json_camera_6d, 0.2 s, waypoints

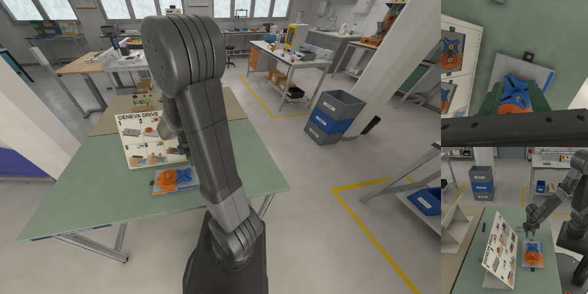R -151 69 742, -1 72 70, 56 58 -59, 42. Base. Camera 674, 0 -71 -70
{"arm": {"position": [-0.151, 0.069, 0.742], "rotation": [0.831, -0.383, 0.403, 0.556, 0.584, -0.592], "gripper": 0.042}, "base": [0.000, 0.000, 0.000]}

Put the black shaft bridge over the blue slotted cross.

{"arm": {"position": [-0.063, 0.028, 0.795], "rotation": [0.858, -0.355, 0.372, 0.514, 0.598, -0.615], "gripper": 0.042}, "base": [0.000, 0.000, 0.000]}
